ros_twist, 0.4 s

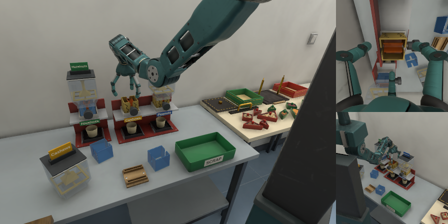R 621 -68 247, 0 0 -100, -61 79 0, 104, tips 0 -61 153, 52 30 153, -52 30 152. Base. Camera -94 402 611, 60 -64 -49, -71 -70 4

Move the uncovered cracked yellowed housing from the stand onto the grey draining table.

twist: {linear: {x: -0.007, y: -0.004, z: -0.041}, angular: {x: 0.00, y: 0.00, z: 0.02}}
gripper: {position: 0.098}
thumb: {thumb_x: 0.000, thumb_y: 0.010, thumb_z: 0.000}
index: {index_x: -0.009, index_y: -0.003, index_z: 0.000}
middle: {middle_x: 0.010, middle_y: -0.006, middle_z: 0.003}
cmd_vel: {linear: {x: 0.000, y: 0.000}, angular: {z: 0.000}}
